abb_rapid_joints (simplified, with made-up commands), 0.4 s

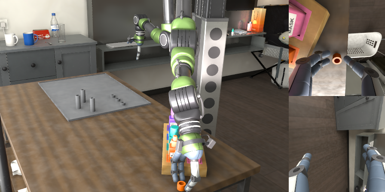R joints 66 -17 125 0 -109 0, 225 -539 79, 26 -58 -77, 31 -71 63, 126, tips 0 -75 146, 12 74 147, -12 74 147. L joints 78 41 40 -20 -40 -140, 215 898 23, 12 7 -99, -26 96 4, 33, tips 0 26 145, 12 -24 146, -12 -25 146. Torso joints 635. Base. Camera 430 1627 574, -12 -92 -36, -99 12 2
T_ROB_R: MoveAbsJ [65.8,-17.0,124.8,0.2,-108.5,0.2], v10, fine, tool0;
T_ROB_R: g_MoveTo 126.1;
T_ROB_R: Set_thumb [0.0,-74.8,145.6];
T_ROB_R: Set_index [11.5,73.6,146.7];
T_ROB_R: Set_middle [-11.5,73.6,146.7];
T_ROB_L: MoveAbsJ [77.9,40.7,39.6,-19.6,-40.5,-139.7], v10, fine, tool0;
T_ROB_L: g_MoveTo 33.1;
T_ROB_L: Set_thumb [0.0,25.7,145.5];
T_ROB_L: Set_index [11.5,-24.5,146.2];
T_ROB_L: Set_middle [-11.5,-24.5,146.3];
Set_torso [635.0];
Set_base [0.0,0.0,0.0];

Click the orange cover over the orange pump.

T_ROB_L: MoveAbsJ [77.8,41.2,37.9,-20.2,-39.3,-138.9], v20, fine, tool0;
T_ROB_L: g_MoveTo 33.3;
T_ROB_L: Set_thumb [0.0,26.1,145.4];
T_ROB_L: Set_index [11.5,-24.9,146.1];
T_ROB_L: Set_middle [-11.5,-24.6,146.4];
Set_base [-0.1,0.0,0.0];
